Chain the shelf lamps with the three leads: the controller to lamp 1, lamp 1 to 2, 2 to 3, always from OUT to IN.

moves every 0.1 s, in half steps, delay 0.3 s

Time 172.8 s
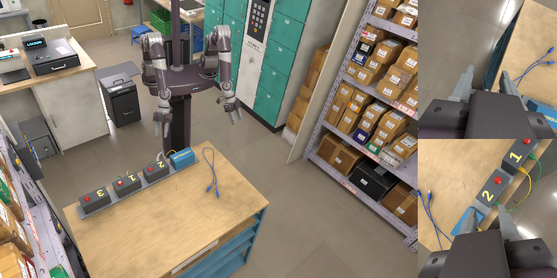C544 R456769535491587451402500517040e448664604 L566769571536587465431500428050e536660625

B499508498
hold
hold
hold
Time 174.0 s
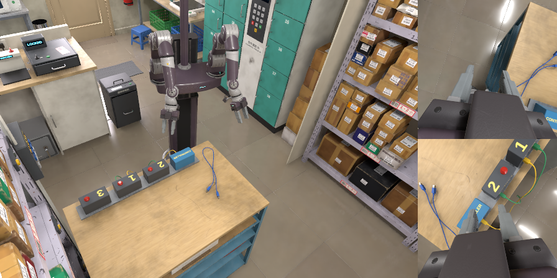C544 R462769539491587451402500519040e454664607 L573769573536587465430500429050e542660628

B502512479
B503519469
B503525459
B504530450
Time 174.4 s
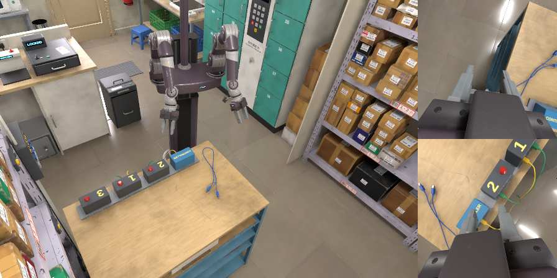C544 R460770539490587451402500521040e454664608 L571769572535587464428500430050e543660626

B506534442
B507538435
B507541429
B508544425
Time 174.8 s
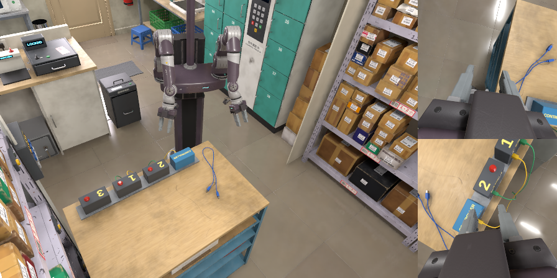C544 R455769545484587453406500533040e458664614 L569769563530587460420500440050e548660620

B509547421
B509548418
B509548417
B509548417
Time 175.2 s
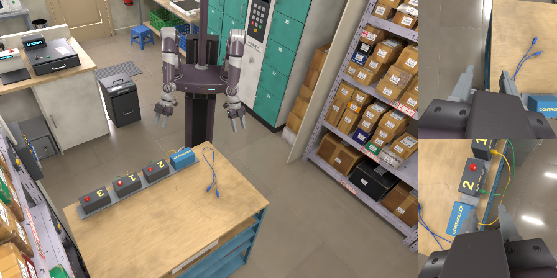C544 R447769554474587457415500552040e464664622 L562769548521587455409500458050e554660608

B509548418
B509546421
B508544426
B507541431
